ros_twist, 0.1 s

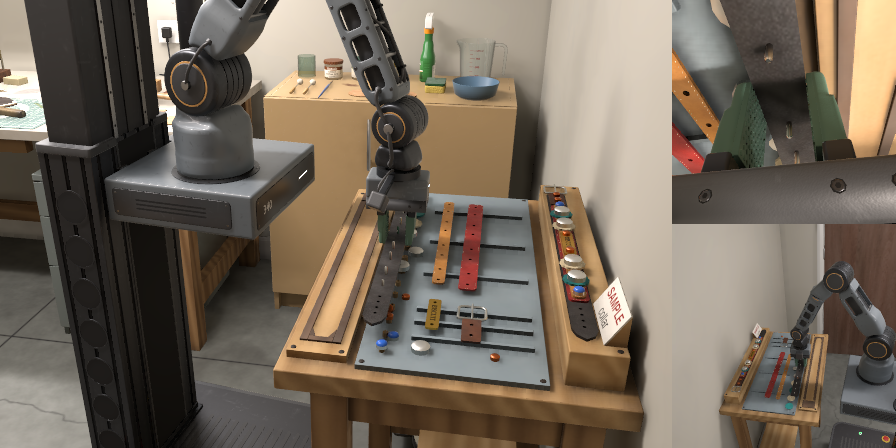R 412 -54 41, 0 0 -100, -99 -12 0, 31. Base. Camera 654 -1089 528, -29 87 -41, 95 32 -1

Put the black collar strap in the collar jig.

twist: {linear: {x: -0.173, y: -0.031, z: -0.011}, angular: {x: 0.00, y: 0.00, z: 0.00}}
gripper: {position: 0.020}
cmd_vel: {linear: {x: 0.000, y: 0.000}, angular: {z: 0.00}}
